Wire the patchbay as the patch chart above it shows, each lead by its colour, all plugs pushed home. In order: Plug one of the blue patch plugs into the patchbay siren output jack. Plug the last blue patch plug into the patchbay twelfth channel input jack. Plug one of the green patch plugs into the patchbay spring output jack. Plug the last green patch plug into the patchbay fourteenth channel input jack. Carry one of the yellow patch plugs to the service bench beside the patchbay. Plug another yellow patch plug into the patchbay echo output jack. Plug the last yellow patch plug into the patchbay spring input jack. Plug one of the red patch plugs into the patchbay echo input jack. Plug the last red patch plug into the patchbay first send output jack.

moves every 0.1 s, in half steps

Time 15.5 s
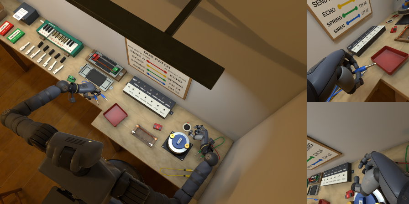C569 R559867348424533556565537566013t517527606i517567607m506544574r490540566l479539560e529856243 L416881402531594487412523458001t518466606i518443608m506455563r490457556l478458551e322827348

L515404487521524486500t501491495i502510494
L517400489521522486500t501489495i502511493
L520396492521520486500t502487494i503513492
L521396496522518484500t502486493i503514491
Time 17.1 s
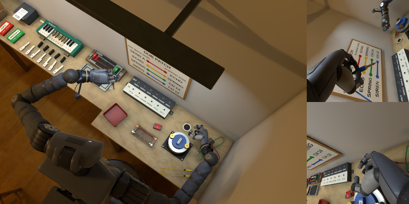C569 R559867348424533556565537566013t517527606i517567607m506544574r490540566l479539560e529856243 L453820401553572545415542532001t518465606i518443608m506455563r490457556l478458551e336823368

L557536473537504510500
L551552472537504508500t501485492i503515490
L549564471538506506500t501488494i503513492
L549574469536508501500
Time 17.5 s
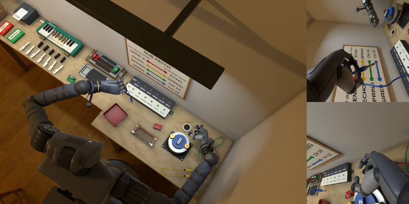C569 R559867348424533556565537566013t517527606i517567607m506544574r490540566l479539560e529856243 L464830395551561561414527544001t518465606i519443608m506455563r490457556l478458551e346834369

L555578468535508499500t501493497i502509495
L561576470531506498500
L566570477525506499500t501492497
L568566487515504499500t501490495i502511493
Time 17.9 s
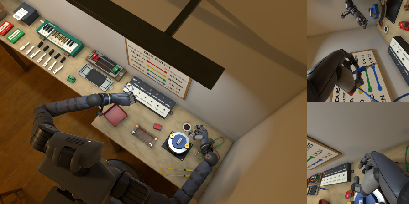C569 R559867348424533556565537566013t517527606i517567607m506544574r490540566l479539560e529856243 L477845390555545571417516554001t519466606i520444608m506455563r490457556l478458551e356847362

L571560500508502500500t501488494i501512492
L576556507t501486493i499514491
L583546513t502484491i496514490
L589538512t503483490i499516489
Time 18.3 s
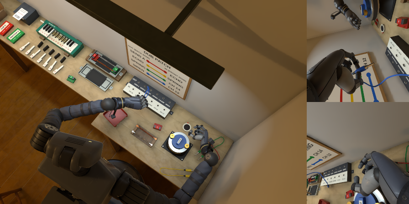C569 R559867348424533556565537566013t517527606i517567607m506544574r490540566l479539560e529856243 L494857391555543572418514555001t518465607i520444608m506455563r490457556l478458551e371855359

L595534513i502516489
L599532514
L599530516
L594532517
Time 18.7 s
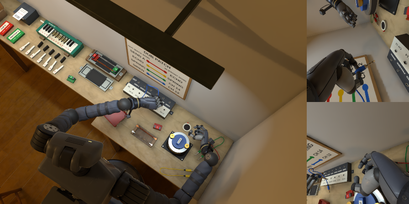C569 R559867348424533556565537566013t517527606i517567607m506544574r490540566l479539560e529856243 L515864394555542572418514555001t518466607i518444608m506455563r490457556l478458551e392856360

L584540519
L565548521
L546554526
L529554530
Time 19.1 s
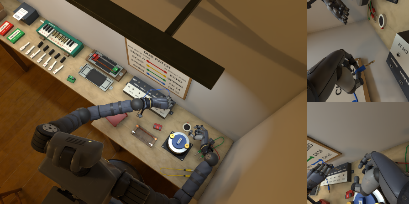C569 R559867348424533556565537566013t517527606i517567607m506544574r490540566l479539560e529856243 L529873397555542572418514555001t518466607i518444608m506455563r490457556l478458551e406852361

L517548528
L512534523t502484491i503515490
L507520516t502489494i502511493
Lt502492496i502508495
